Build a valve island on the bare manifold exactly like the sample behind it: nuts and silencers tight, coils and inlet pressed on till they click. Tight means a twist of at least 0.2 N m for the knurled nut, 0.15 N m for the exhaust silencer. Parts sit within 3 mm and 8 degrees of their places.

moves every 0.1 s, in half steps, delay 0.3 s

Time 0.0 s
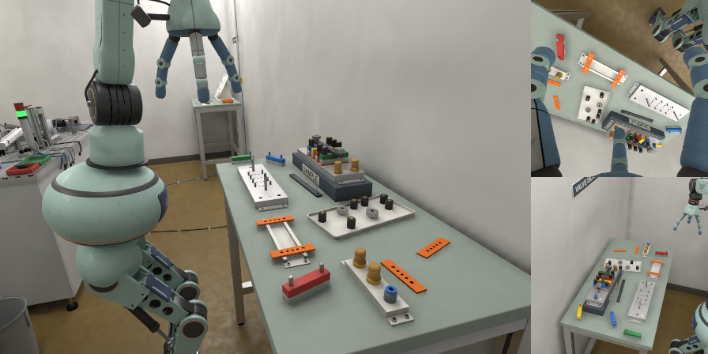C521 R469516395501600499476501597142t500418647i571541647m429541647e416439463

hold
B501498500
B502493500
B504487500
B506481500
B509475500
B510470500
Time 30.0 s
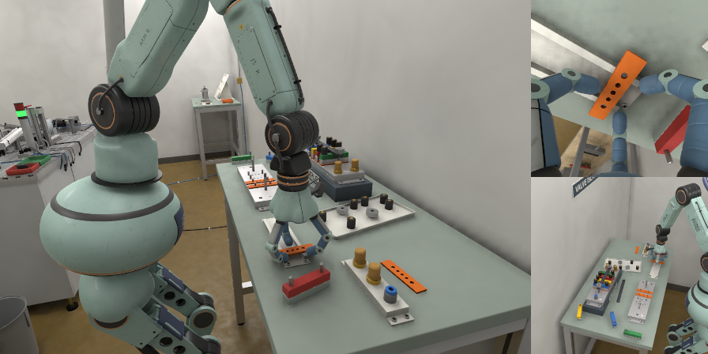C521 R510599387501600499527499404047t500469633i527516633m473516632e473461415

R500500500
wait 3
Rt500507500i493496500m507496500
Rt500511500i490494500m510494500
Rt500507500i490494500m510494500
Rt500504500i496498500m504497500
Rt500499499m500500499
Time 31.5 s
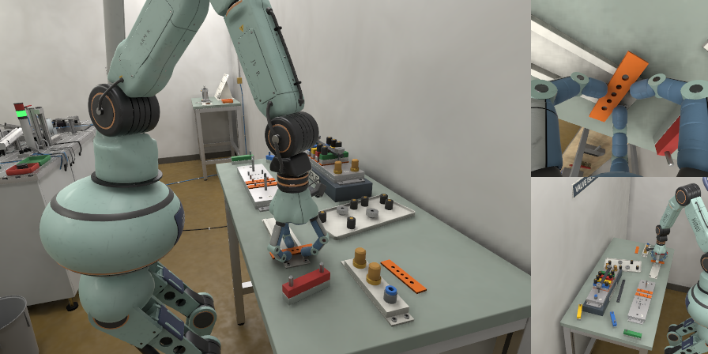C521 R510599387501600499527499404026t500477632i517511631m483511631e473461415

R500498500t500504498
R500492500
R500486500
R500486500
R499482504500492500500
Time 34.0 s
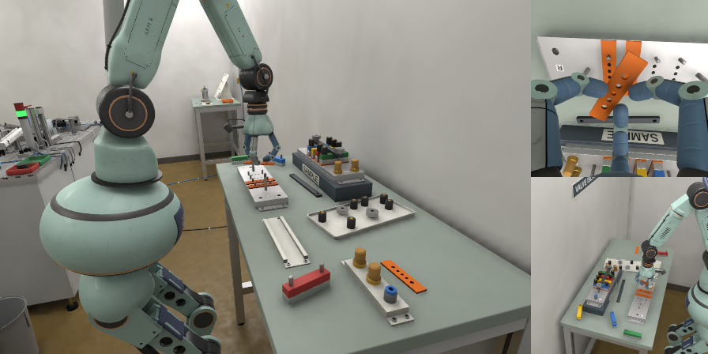C521 R490581486501600494511506599024t500477633i515511631m485511631e451446460

R497530512502478501500
R499514502
hold
hold
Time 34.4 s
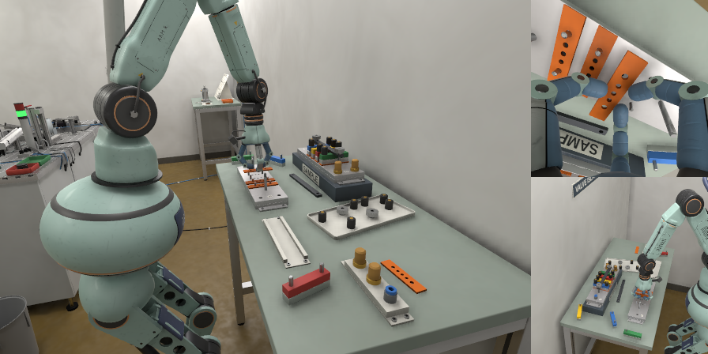C521 R489590494502600494476506597024t500477632i515511631m485511631e457451469

hold
hold
R499502502504502499500
R499506502507502498500
R500508500
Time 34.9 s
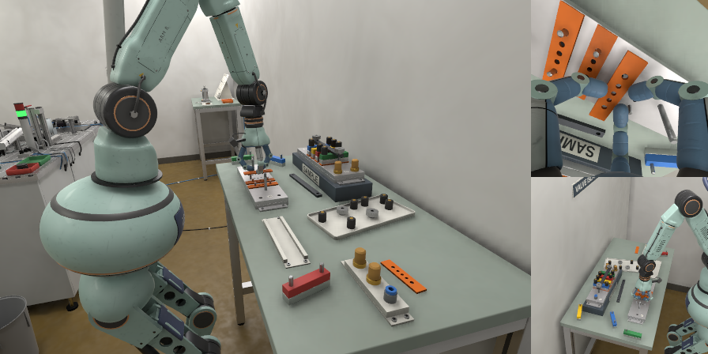C521 R489591494502600495476506597024t500477633i515511631m485511631e458451469

R500510500
R499512502
R500500500
hold
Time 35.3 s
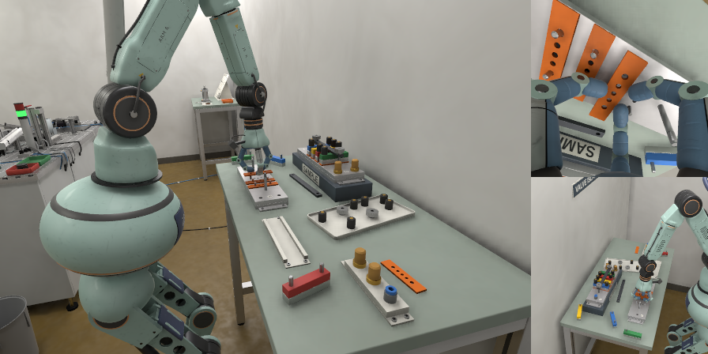C521 R489592495503600497477503597024t500477632i515511631m485511631e458452469

R500496500
hold
hold
hold
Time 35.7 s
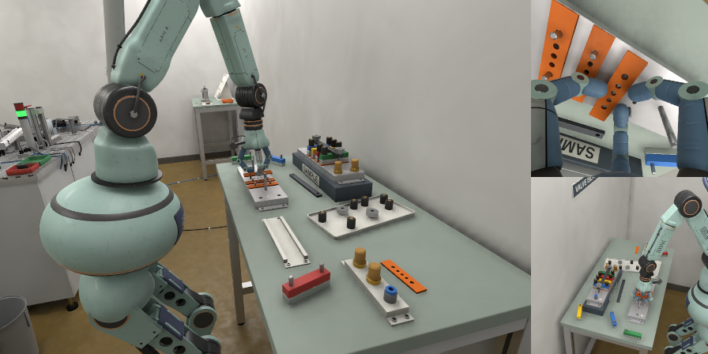C521 R489592495503600498477503597023t500477633i515510631m485510631e458452469

hold
R499500502
hold
R499502502
R498502499
hold
R501502498
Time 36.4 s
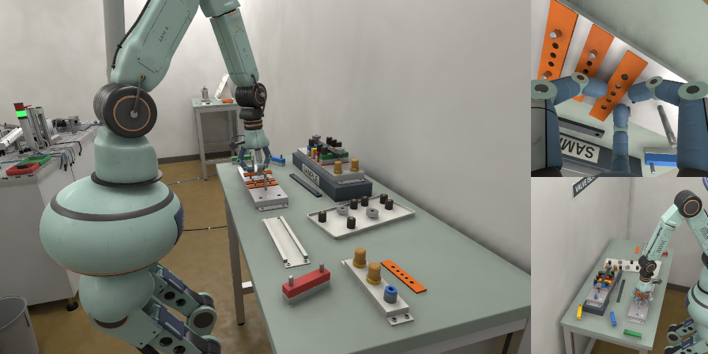C521 R488592495503600497477503597023t500477633i515510631m485510631e458452469

R502502499
hold
R501500502
R501502502
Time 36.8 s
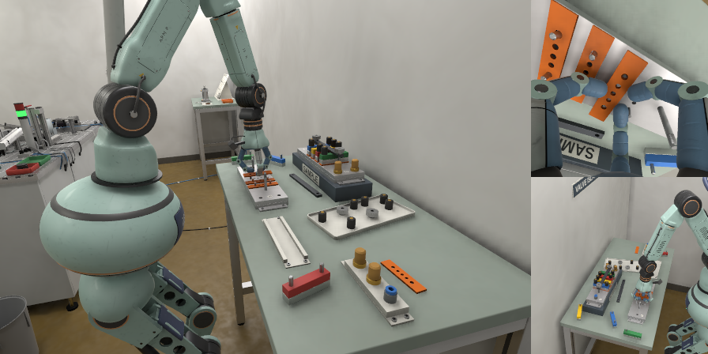C521 R489593495503600498477503597023t500477633i515510631m485510631e458452469

hold
hold
R500502500
hold
R500500500
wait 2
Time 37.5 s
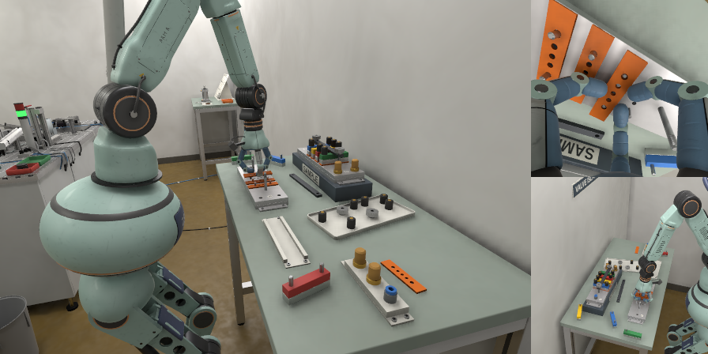C521 R488593495503600498477503597023t500477633i515510631m485510631e459452469

R500504500
R500510500
R500510500
R500506500
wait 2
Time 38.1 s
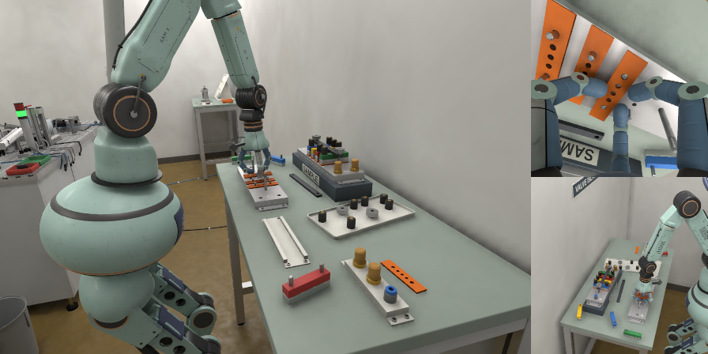C521 R488594495503600498477503597023t500477633i515510631m486510631e460453470

hold
R500498500t500503499i500499500m499499500
Rt500500499i504501501m495501501
R500498500t500497500i508503502m492503502
R500496500t500496500i509503502m492503502
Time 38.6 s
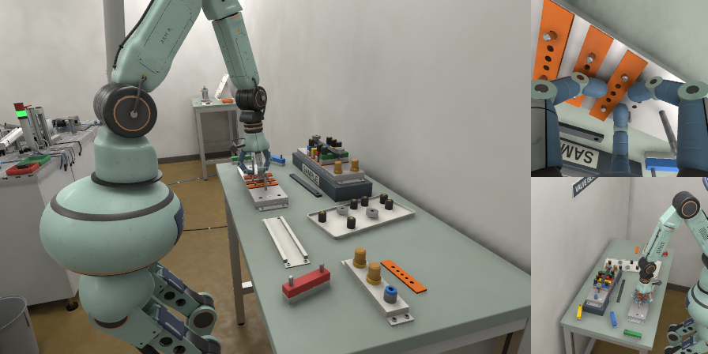C521 R488594495503600498477503597023t500477633i515510631m486510631e460453470

R500494500m494503501
R500486500
R501474498499504502500i501501500
R508458488500526500500
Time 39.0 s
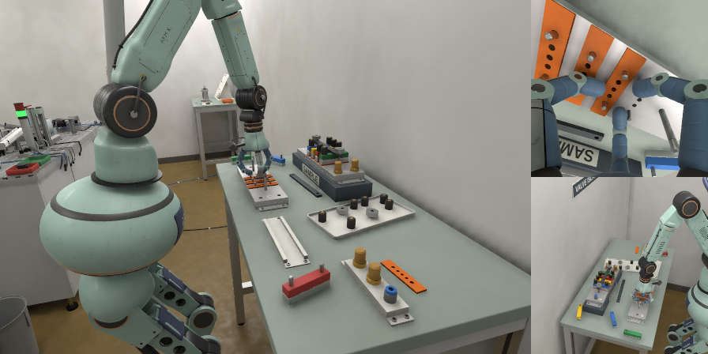C521 R489594495503600498477503597036t500473633i522513632m478513633e459453470

R516446473500552500500
R529442448502574501500
R542446425502586501500
R550456412499592502500
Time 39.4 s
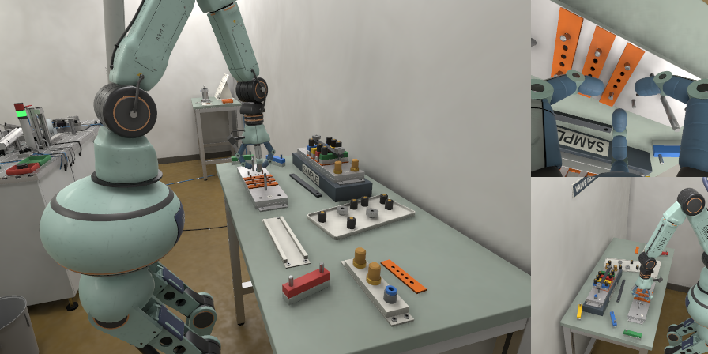C521 R490585492502600497496503600039t500473633i523514633m476514633e454448464

R554466405499596502500
R553476403498594499500
R555480401498594499500
R555484401498596499500
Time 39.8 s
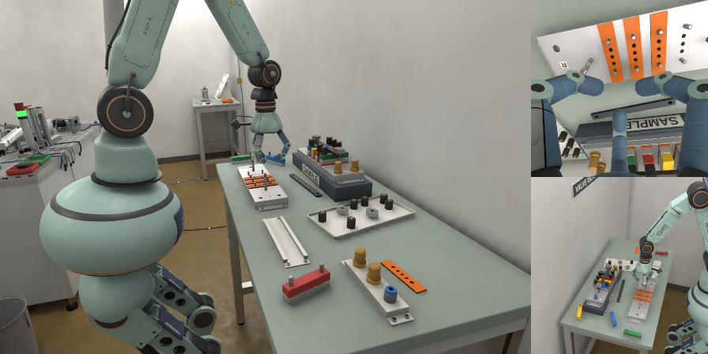C521 R501575474499600499560501580039t500473633i523514633m476514633e451444453

R555488401498594499500
R556492399498594499500
R556496399498594499500
R556498399499594498500
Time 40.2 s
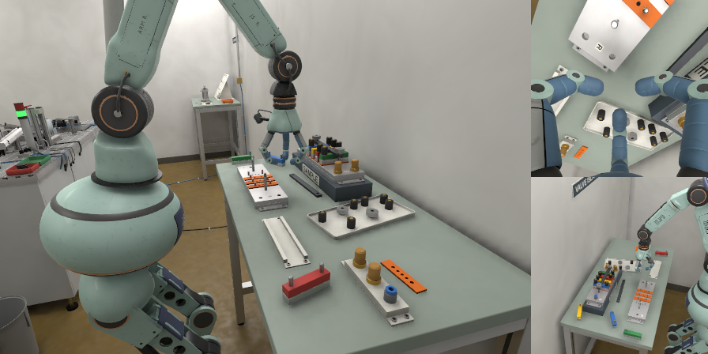C521 R513571452498600500598502520039t500473633i523514633m476514633e454445446

R555500401499594498500
R555504401498594499500
R558508400498594499500
R556512399496594499500
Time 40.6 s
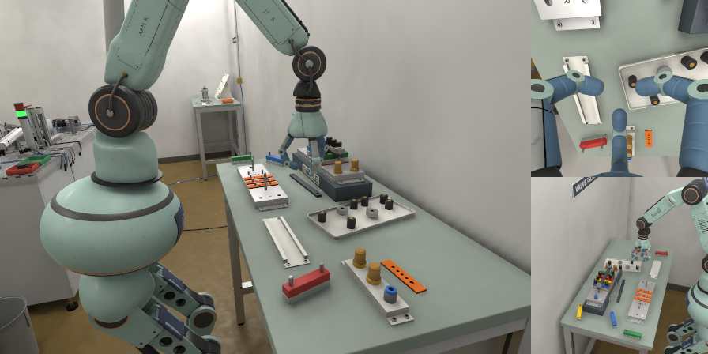C521 R525570430499600501587502450039t500473633i523514633m476514633e462449439

R556516399496596499500
R555520403497594497500
R555524403499594498500
R554530405498594499500
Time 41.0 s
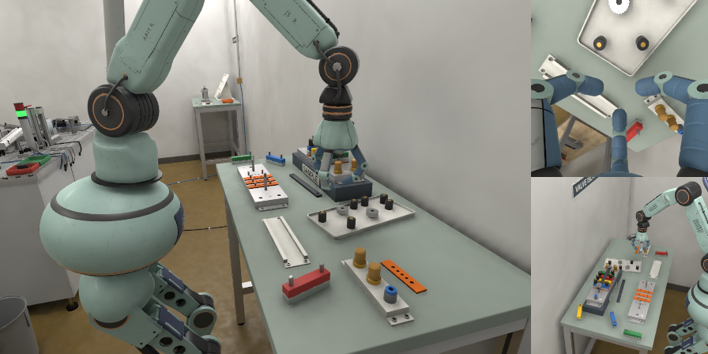C521 R537572408500600501532501405039t500473633i523514633m476514633e472456429

R554536407498594499500
R550546412496592499500
R548558418496592499500
R540568434496586499500
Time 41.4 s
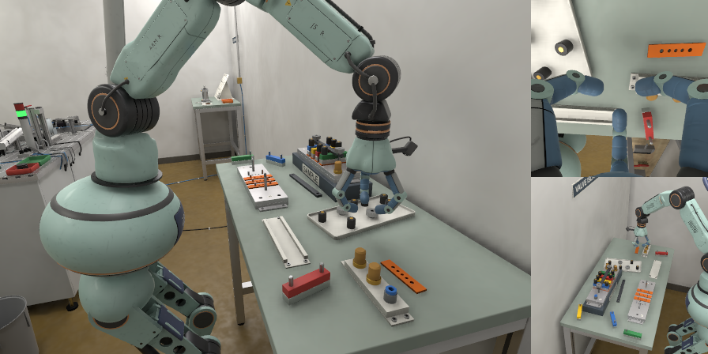C521 R549578387500600501462501408039t500473633i523514633m476514633e482469417

R528570452498576499500
R516560473499556498500
R507544491499538498500
R502522501498518499500
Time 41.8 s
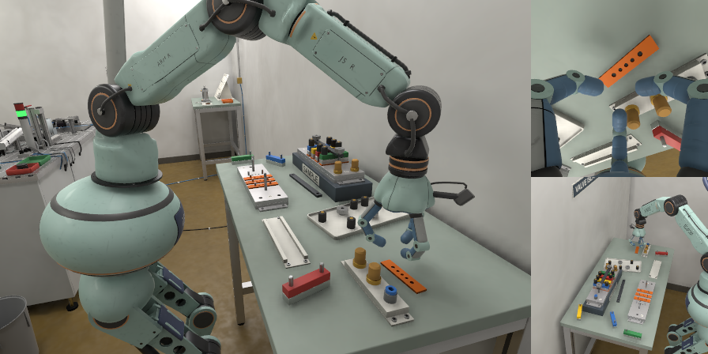C521 R557592371500600500414500450039t500473633i523514633m476514633e490486408

R501508502498504499500
hold
R500500500
R499500496500500500500t500498500i502501500m499501500
